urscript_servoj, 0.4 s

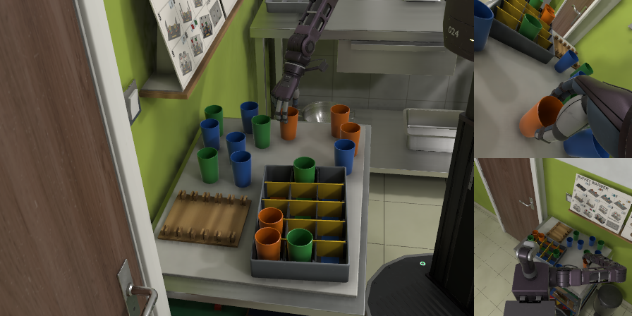R joints 36 82 -78 101 83 -14 -15, 387 -349 95, 0 0 -100, 87 49 0, 47, tips 13 6 105, 20 66 106, 5 66 105, -8 34 53, -18 33 47. Torso joints 849. Base. Camera 1060 858 934, -31 -75 -58, -90 43 -7
servoj([0.6196, 1.4242, -1.3566, 1.7588, 1.4542, -0.2477, -0.2599])
rq_move(105)
set_thumb([0.013, 0.006, 0.105])
set_index([0.020, 0.066, 0.106])
set_middle([0.005, 0.066, 0.105])
set_ring([-0.008, 0.034, 0.053])
set_little([-0.018, 0.033, 0.047])
set_torso([0.849])
set_base([0.000, 0.000, 0.0000])

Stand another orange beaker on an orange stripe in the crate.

servoj([0.6916, 1.3614, -1.2660, 1.8698, 1.1309, -0.4502, 0.1253])
rq_move(153)
set_thumb([0.013, 0.022, 0.104])
set_index([0.019, 0.058, 0.104])
set_middle([0.005, 0.057, 0.103])
set_ring([-0.008, 0.034, 0.051])
set_little([-0.018, 0.033, 0.045])
set_base([0.000, 0.000, -0.0002])
